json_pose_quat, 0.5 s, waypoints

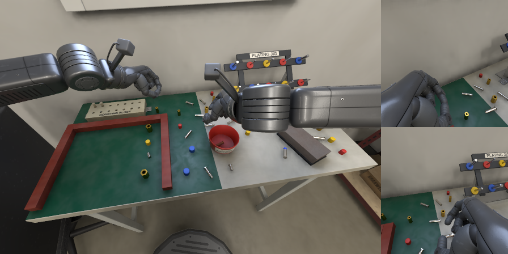R 485 4 87, 16 54 -83, 96 -28 0, 11, tips 18 29 106, 18 66 108, 7 43 74, -10 40 66, -21 39 60. L 547 163 107, 11 -54 -83, -99 -10 -7, 0, tips 18 -39 106, 20 -50 107, 6 -45 63, -10 -43 56, -22 -41 51. Base. Camera 161 11 406, 64 9 -76, 12 -99 -2
{"right": {"position": [0.485, 0.004, 0.087], "rotation": [0.177, -0.765, -0.573, -0.235], "gripper": 0.011, "thumb": [0.018, 0.029, 0.106], "index": [0.018, 0.066, 0.108], "middle": [0.007, 0.043, 0.074], "ring": [-0.010, 0.040, 0.066], "little": [-0.021, 0.039, 0.060]}, "left": {"position": [0.547, 0.163, 0.107], "rotation": [0.168, 0.704, -0.649, 0.233], "gripper": 0.000, "thumb": [0.018, -0.039, 0.106], "index": [0.020, -0.050, 0.107], "middle": [0.006, -0.045, 0.063], "ring": [-0.010, -0.043, 0.056], "little": [-0.022, -0.041, 0.051]}, "base": [0.000, 0.000, 0.000]}

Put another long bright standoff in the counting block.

{"right": {"position": [0.486, -0.003, 0.089], "rotation": [0.175, -0.764, -0.577, -0.232], "gripper": 0.010, "thumb": [0.018, 0.030, 0.106], "index": [0.017, 0.065, 0.107], "middle": [0.006, 0.044, 0.074], "ring": [-0.010, 0.040, 0.065]}, "left": {"position": [0.547, 0.157, 0.102], "rotation": [0.159, 0.707, -0.652, 0.223], "thumb": [0.018, -0.037, 0.105], "index": [0.019, -0.055, 0.107], "middle": [0.006, -0.044, 0.068], "ring": [-0.010, -0.041, 0.060], "little": [-0.021, -0.041, 0.054]}}
